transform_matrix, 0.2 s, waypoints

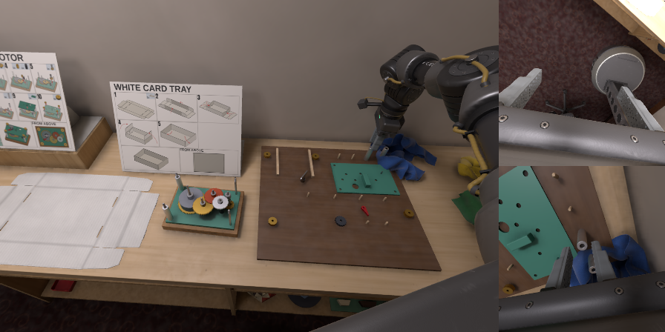R 580 -609 92, 0 0 -100, 86 -51 0, 29. L 295 459 312, 0 0 -100, 0 -100 0, 110. Base. Head -17 48. Camera 125 -23 652, 64 -19 -75, -29 -96 0
right matrix: 0.505 0.863 0.002 0.580 0.863 -0.505 -0.004 -0.609 -0.002 0.004 -1.000 0.092; gripper: 0.029
left matrix: 1.000 0.000 0.000 0.295 0.000 -1.000 0.000 0.459 0.000 0.000 -1.000 0.312; gripper: 0.110
base: 0.000 0.000 0.000
head: -0.294 0.842

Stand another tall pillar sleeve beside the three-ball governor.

right matrix: 0.505 0.863 0.002 0.581 0.863 -0.505 -0.003 -0.608 -0.002 0.004 -1.000 0.073
left matrix: 1.000 0.000 0.000 0.295 0.000 -1.000 0.000 0.458 0.000 0.000 -1.000 0.312
head: -0.295 0.842
